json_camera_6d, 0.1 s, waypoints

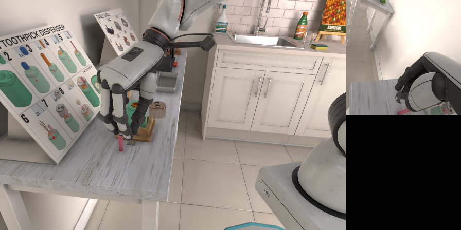R -99 32 528, -11 90 43, -70 24 -68, 1, tips 21 55 176, 34 77 178, 9 77 178, -14 58 86, -31 57 78. Camera 1208, 6 -88 -48
{"arm": {"position": [-0.099, 0.032, 0.528], "rotation": [0.707, 0.376, -0.599, -0.699, 0.237, -0.675], "gripper": 0.001, "thumb": [0.021, 0.055, 0.176], "index": [0.034, 0.077, 0.178], "middle": [0.009, 0.077, 0.178], "ring": [-0.014, 0.058, 0.086], "little": [-0.031, 0.057, 0.078]}}

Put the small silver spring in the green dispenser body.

{"arm": {"position": [-0.097, -0.021, 0.553], "rotation": [0.476, 0.450, -0.756, -0.870, 0.119, -0.478], "gripper": 0.000, "thumb": [0.021, 0.059, 0.175], "index": [0.033, 0.074, 0.177], "middle": [0.009, 0.076, 0.177], "ring": [-0.014, 0.059, 0.087], "little": [-0.029, 0.057, 0.079]}}
